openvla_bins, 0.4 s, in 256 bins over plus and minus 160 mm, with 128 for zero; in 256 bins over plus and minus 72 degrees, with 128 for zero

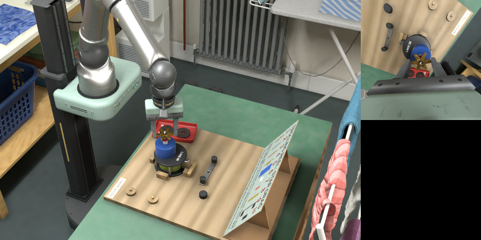R -49 38 1535, 1 76 65, -99 8 -9, 54. Camera 1190, -1 -76 -65

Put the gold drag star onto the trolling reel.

128 132 131 128 128 128 103
